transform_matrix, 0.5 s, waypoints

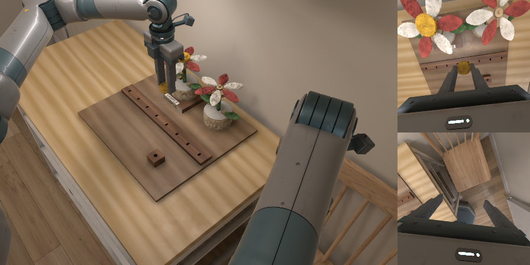R 681 29 277, 0 0 -100, 0 -100 0, 128. L 464 564 169, -1 -1 -100, 59 -81 0, 40. Base. Camera 495 -268 862, 6 67 -74, 100 -8 0
right matrix: 1.000 0.000 -0.002 0.681 0.000 -1.000 -0.002 0.029 -0.002 0.002 -1.000 0.277; gripper: 0.128
left matrix: 0.811 0.585 -0.008 0.464 0.585 -0.811 -0.006 0.564 -0.010 0.000 -1.000 0.169; gripper: 0.040
base: 0.000 0.000 0.000

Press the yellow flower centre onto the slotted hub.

right matrix: 1.000 0.000 -0.001 0.681 0.000 -1.000 -0.001 0.029 -0.001 0.001 -1.000 0.277
left matrix: 0.961 0.275 0.003 0.600 0.275 -0.961 -0.005 0.556 0.001 0.006 -1.000 0.204; gripper: 0.025
